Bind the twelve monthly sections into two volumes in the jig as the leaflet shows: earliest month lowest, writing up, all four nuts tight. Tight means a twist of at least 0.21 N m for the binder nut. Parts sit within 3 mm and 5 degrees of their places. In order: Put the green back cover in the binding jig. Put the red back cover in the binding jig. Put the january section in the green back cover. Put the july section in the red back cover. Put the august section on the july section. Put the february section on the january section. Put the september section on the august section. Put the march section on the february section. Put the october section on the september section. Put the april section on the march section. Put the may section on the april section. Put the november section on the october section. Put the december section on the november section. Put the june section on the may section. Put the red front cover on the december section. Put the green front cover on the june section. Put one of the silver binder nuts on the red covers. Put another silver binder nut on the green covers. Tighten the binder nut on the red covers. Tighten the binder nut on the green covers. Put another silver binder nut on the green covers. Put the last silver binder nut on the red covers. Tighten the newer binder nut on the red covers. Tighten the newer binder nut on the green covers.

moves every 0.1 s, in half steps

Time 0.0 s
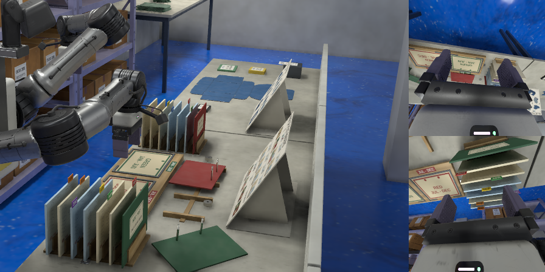C519 R458645631500600500482500402094e432610554 L387637785500600500518500598094e432576718

hold
R500496500 L500496500
R500486500e500486500 L500486500e500486500
R500470500e500470500 L500470500e500468500
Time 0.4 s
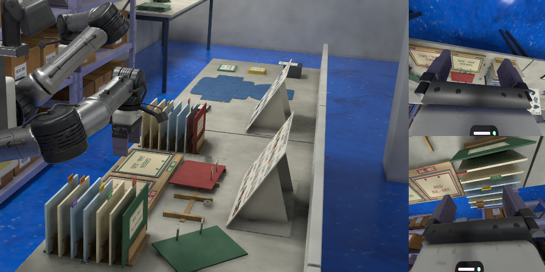C519 R458643631500600500482500402094e432609554 L387634785500600500518500598094e432575718

R500458500e500458500 L500458500e500458500
R500448500e498454502 L502450500e500456498
R500448500e498454502 L500450500e500456498
R500456500e500456500 L500454500e500456500
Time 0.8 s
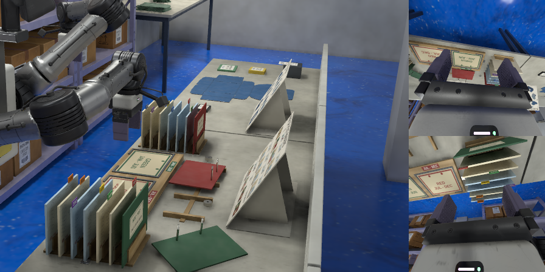C519 R458632631500600500481500402094e432599554 L387624785500600500518500598094e431566717

R500458500e500456500 L500456500e500456500
R500458500e500458500 L500458500e500458500
R500458500e500458500 L500458500e500458500
R500458500e500458500 L500458500e500458500
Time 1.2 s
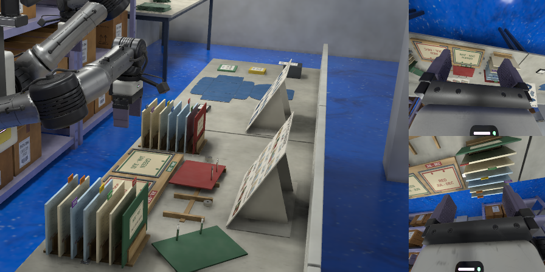C519 R458623631500600500482500402094e432590554 L387614785500600500518500598094e431557717

R500458500e500458500 L500460500e500458500
R500460500e500458500 L500460500e500458500
R500462500e500460500 L500462500e500458502
R500472500e502464498 L500470500e502462504
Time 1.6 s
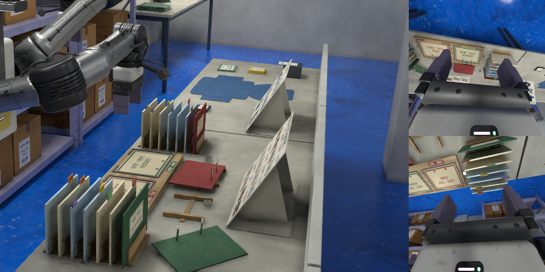C519 R458615631500600500482500402094e432581554 L387606785500600500518500598094e431548717

R500486500 L500486500e502478502
hold
hold
hold
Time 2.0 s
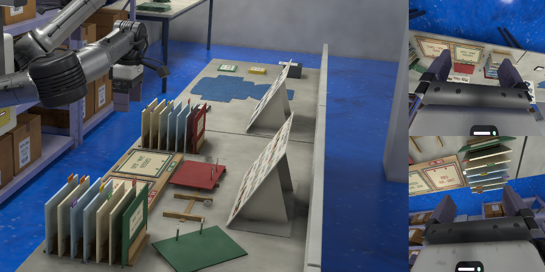C519 R458614631500600500482500402094e432579554 L387605785500600500518500598094e432545718

hold
R497498490 L500498500
R492500475
R488500453
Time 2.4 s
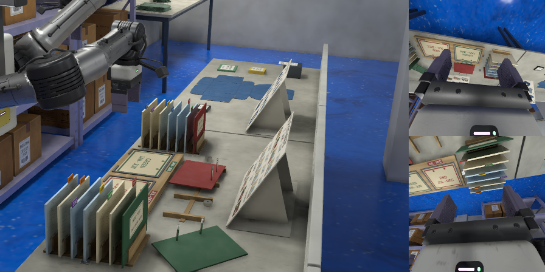C519 R457614627500600500482500402094e432579551 L387605785500600500518500598094e432545718

R483500435
R478498418
R475500408
R473500402
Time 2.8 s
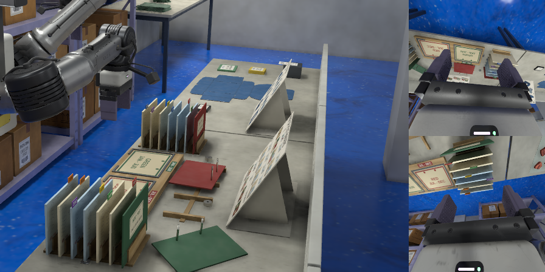C519 R453614609501600500482500402094e426580535 L387605785500600500518500598094e431545718

R471500402e450506412
R471500402e444504416
R473500402
R473500402
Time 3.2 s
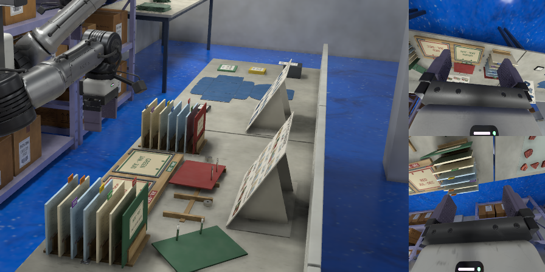C519 R447614588501600500482500402094e415582517 L387605785500600500518500598094e432545718

R473498402
R473500402
R473500402
R473500402
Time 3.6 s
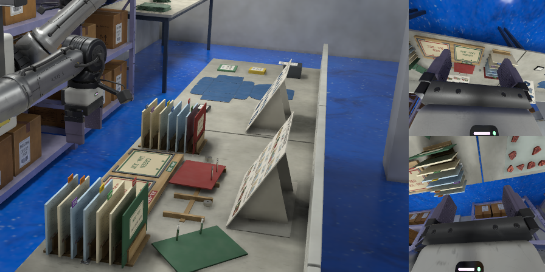C519 R442614566500600500482500402094e400587501 L387605785500600500518500598094e431545718

R473500406
R476500414
R479500426e438508467
R486500447
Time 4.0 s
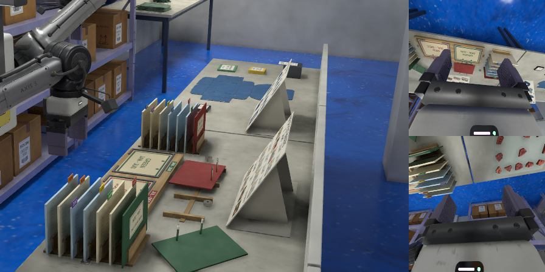C519 R437614549500600500482500402094e386591491 L387605785500600500518500598094e432545718

R490498467
R497498486
R500500496
hold
hold
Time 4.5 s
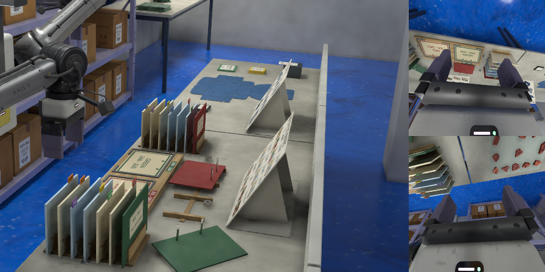C519 R437614546500600500482500402094e382591490 L387605785500600500518500598094e432545718

L498494496502498502500
L495488492506496506500
L491478485509492513500
L488470479515488517500
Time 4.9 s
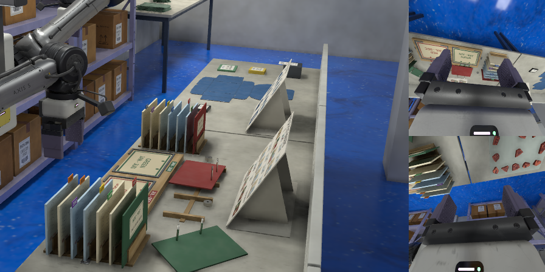C519 R437614546500600500482500402094e382591490 L385602782493600505514496599094e434546715

L486462473518486521500
L486456467520484526500
L487456465520484526500
L489458463520484526500
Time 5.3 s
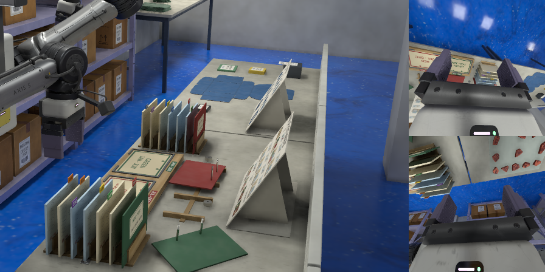C519 R437614546500600500482500402094e382591490 L383593775475595518505483598094e443553704

L491462463522484528500
L493464463522484528500
L493464463520484528500
L491466463520484528500e531560464
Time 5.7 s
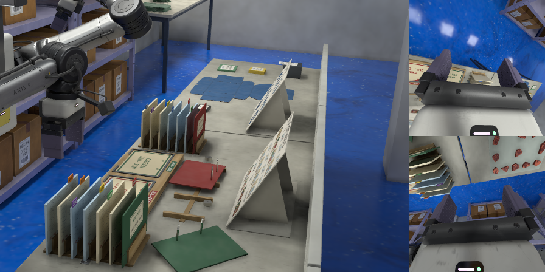C519 R437614546500600500482500402094e382591490 L381585767453584528498468595094e451566694

L491468463520484528500
L493470461518484527500
L493470463518482527500
L493470463518482527500
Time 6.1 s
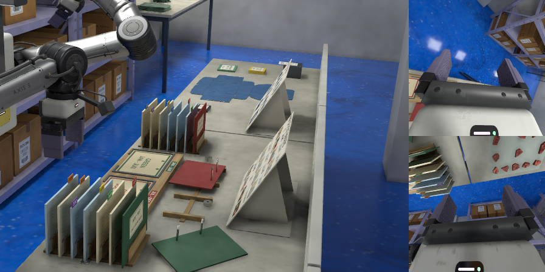C519 R437614546500600500482500402094e382591490 L379578759434568531495454589094e457580689

L495472463518482529500
L497472464518482529500
L497470466518482529500
L497470464518482527500
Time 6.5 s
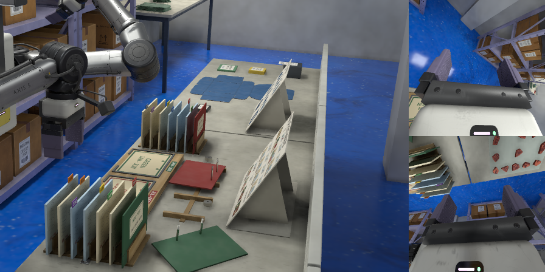C519 R437614546500600500482500402094e382591490 L379572751417548529495442581094e460597689

L499472464516482527500
L501472464516482529500e501564508
L503470462516482529500e499566516
L505470460516482527500e496566524
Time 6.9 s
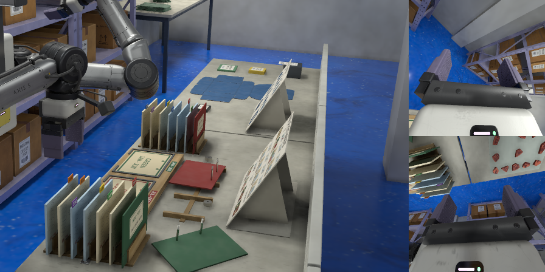C519 R437614546500600500482500402094e382591490 L379565743406526522498432573094e461611691

L509472461518482527500e494570526
L511472461518482529500e490564525
L513474459518480529500
L515474459518482527500
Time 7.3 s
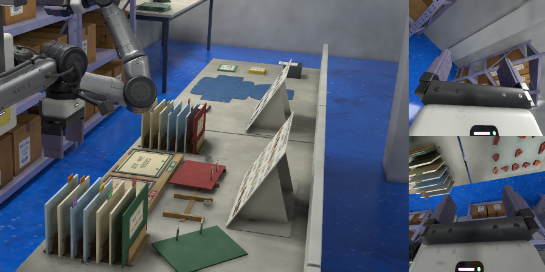C519 R437614546500600500482500402094e382591490 L382560734401503511504423564094e459625696

L517474459518482527500
L521476459518482529500
L525478458518482529500
L529480456516482527500
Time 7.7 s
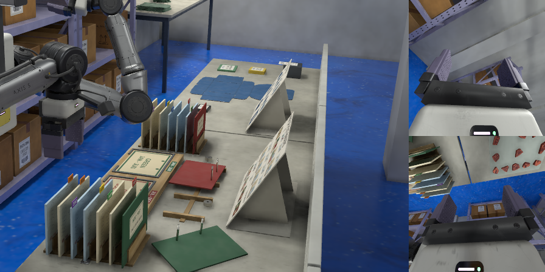C519 R437614546500600500482500402094e382591490 L387554725402481497514417554094e454638704

L531482456518482527500
L533484456518482527500
L534486454518482529500
L536486455518484529500e471538538
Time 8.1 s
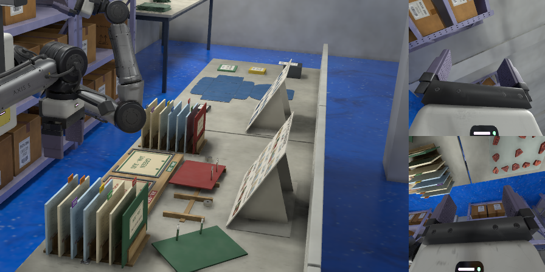C519 R437614546500600500482500402094e382591490 L395551716409462481526415546094e448648713

L540490455520484528500e469536540
L544494455518484527500e467534544
L545500455518482529500e462534545
L547504455520482530500
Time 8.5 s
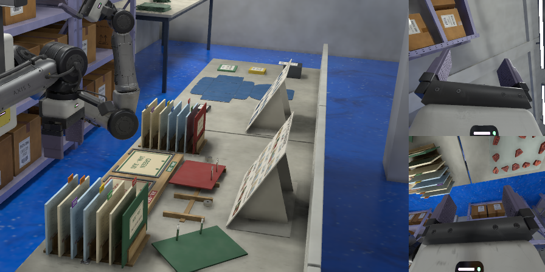C519 R437614546500600500482500402094e382591490 L404550706422448465539416539094e441655721

L549504456520484528500
L551506456518484527500
L551510456518484529500
L553514456520484530500
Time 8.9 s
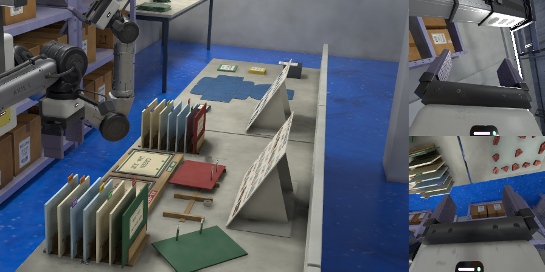C519 R437614546500600500482500402094e382591490 L415552697439439449552421533094e433660731

L555520458520484530500
R500500500 L557524460518484529500
L557528460518484527500e459506541
L555530460520484528500e461500541
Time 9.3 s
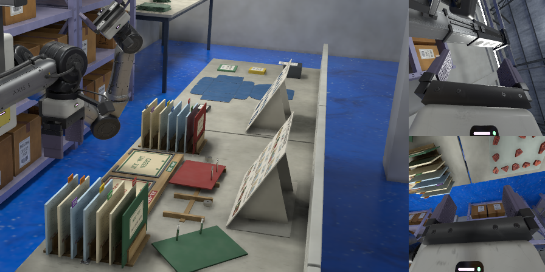C519 R437614546500600500482500402094e382591490 L428557688459436435565430529094e424662741

L551530464518484525500e465496539
L544526469514486523500
L532518478511490517500
L521512488507494511500
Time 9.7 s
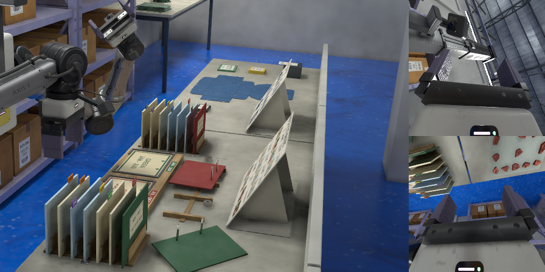C519 R437614546500600500482500402094e382591490 L436562683475437426572437529094e418661748

L510506495
hold
hold
L506506496502498502500
L515514491506496506500
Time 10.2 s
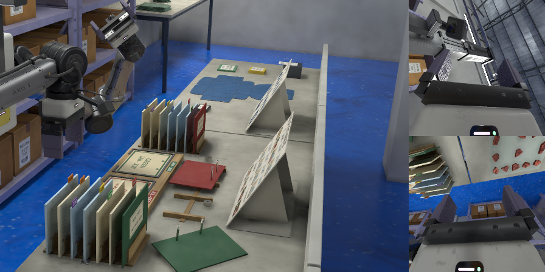C519 R437614546500600500482500402094e382591490 L438563682477438425573438529094e417660749

L527526486509492515500
L538538481513490519500
L546550475514486523500
L554556472516484527500
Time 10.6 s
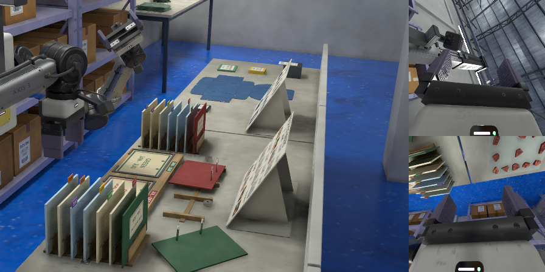C519 R437614546500600500482500402094e382591490 L445571678491442419579446530094e411659754

L556560472518482529500
L556564474518482529500
L554568478518482529500
L552570482516480531500
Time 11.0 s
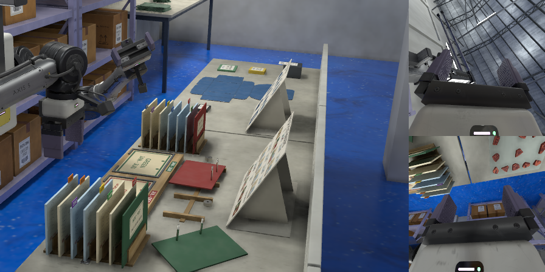C519 R437614546500600500482500402094e382591490 L456583673510451413584458534094e405653762

L549570486516480531500
L547570488514480529500
L547566493512478529500
L546566495512478529500
